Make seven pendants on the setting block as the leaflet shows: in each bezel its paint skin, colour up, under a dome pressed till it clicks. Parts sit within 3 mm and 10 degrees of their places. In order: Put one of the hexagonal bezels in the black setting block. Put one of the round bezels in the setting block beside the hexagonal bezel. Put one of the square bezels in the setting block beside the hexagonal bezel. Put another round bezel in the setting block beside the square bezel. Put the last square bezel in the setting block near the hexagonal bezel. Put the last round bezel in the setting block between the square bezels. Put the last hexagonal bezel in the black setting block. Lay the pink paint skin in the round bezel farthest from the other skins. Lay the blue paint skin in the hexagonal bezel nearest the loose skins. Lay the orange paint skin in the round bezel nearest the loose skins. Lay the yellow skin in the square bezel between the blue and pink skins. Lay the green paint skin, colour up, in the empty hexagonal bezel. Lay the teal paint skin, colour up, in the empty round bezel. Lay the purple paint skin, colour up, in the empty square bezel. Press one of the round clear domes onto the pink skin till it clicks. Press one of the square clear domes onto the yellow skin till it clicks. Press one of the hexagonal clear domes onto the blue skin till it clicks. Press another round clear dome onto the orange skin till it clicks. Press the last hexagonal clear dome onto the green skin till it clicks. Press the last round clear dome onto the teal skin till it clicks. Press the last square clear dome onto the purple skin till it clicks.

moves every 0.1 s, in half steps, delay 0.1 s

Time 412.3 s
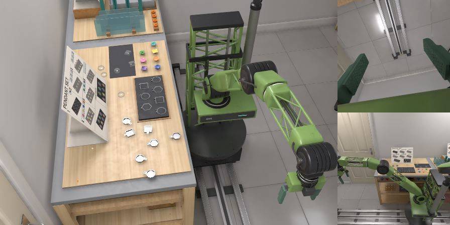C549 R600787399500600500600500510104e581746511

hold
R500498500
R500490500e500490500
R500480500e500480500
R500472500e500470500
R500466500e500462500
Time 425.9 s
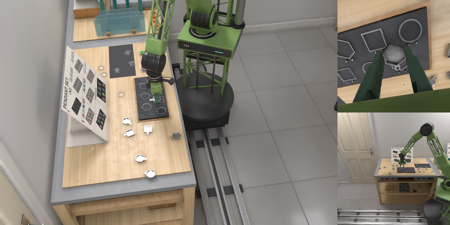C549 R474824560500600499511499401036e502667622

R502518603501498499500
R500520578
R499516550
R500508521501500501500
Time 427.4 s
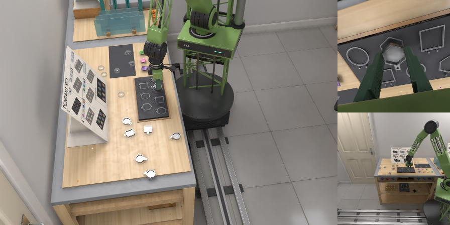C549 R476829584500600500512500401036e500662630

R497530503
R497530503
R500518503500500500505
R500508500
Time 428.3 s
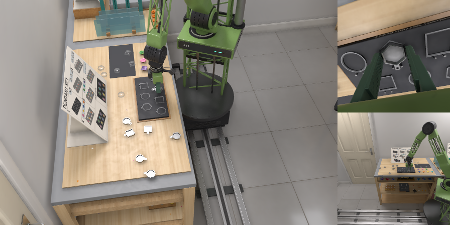C549 R475835585500600500512500401041e497666626

R499472499500498500513
R492462488500486500500
R481462474500470500500
R471470456500448500500
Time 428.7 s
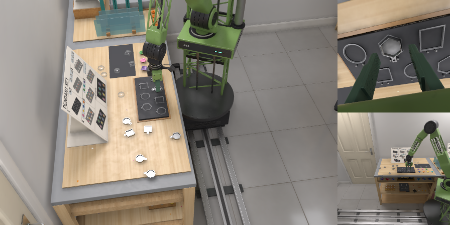C549 R474828583500600500520500402054e499663630

R463480444500430500500
R458492438500424500500
R458496438500424500500
R456500437500422500500
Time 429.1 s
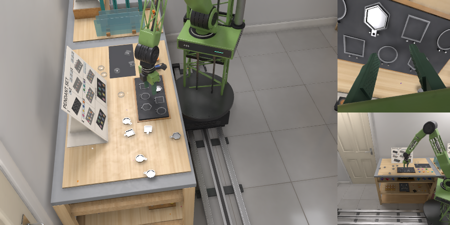C549 R465824571500600500566500425054e497665628

R456502437500422500500
R458502438500422500500
R458500438499422501500
R458500438497422500500
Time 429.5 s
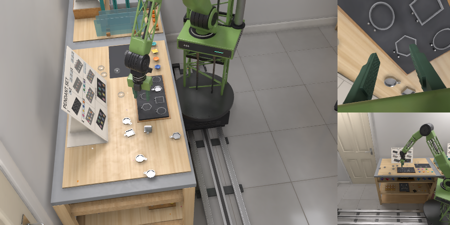C549 R455824557500600501597500476054e492671621

R458506438499422499500
R458512438500422500500
R458516438499422501500
R459520443499422501500
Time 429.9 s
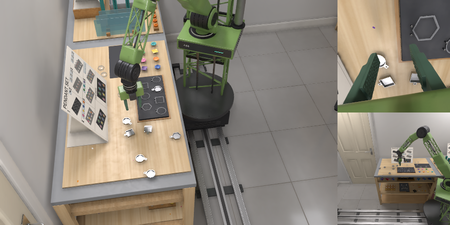C549 R445826544501600501593499536054e486678614

R464522449499428501500
R475518461499446501500
R484512477500466500500
R491506490
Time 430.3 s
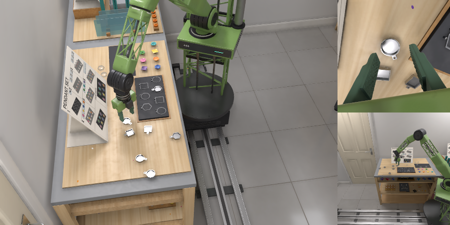C549 R438830534500600500566500575054e481687607

hold
R501500501499500501500
hold
R500500500
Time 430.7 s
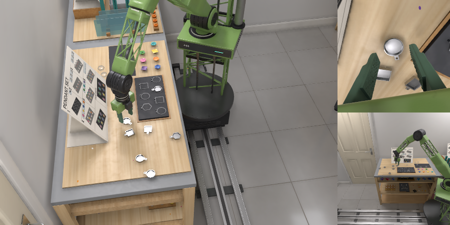C549 R437831534500600500564500577054e480688606

R500504500
R500520500
R499534501
R499534501
